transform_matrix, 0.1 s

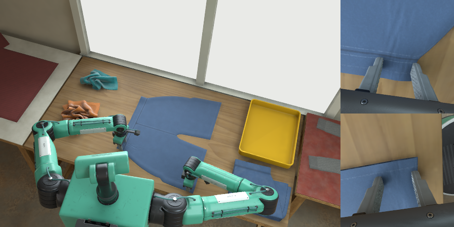R 364 -304 14, 0 0 -100, -98 17 0, 44. L 544 95 15, 1 0 -100, -98 18 -1, 44. Base. Camera -481 -283 1780, 59 7 -81, 16 -99 3
right matrix: -0.173 -0.985 0.000 0.364 -0.985 0.173 -0.004 -0.304 0.004 -0.001 -1.000 0.014; gripper: 0.044
left matrix: -0.180 -0.984 0.005 0.544 -0.984 0.180 0.000 0.095 -0.001 -0.005 -1.000 0.015; gripper: 0.044
base: 0.000 0.000 0.000

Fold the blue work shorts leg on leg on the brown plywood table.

right matrix: -0.173 -0.985 -0.012 0.367 -0.985 0.173 -0.004 -0.304 0.006 0.011 -1.000 0.012; gripper: 0.036
left matrix: -0.180 -0.984 -0.006 0.547 -0.984 0.180 0.000 0.095 0.001 0.006 -1.000 0.012; gripper: 0.036
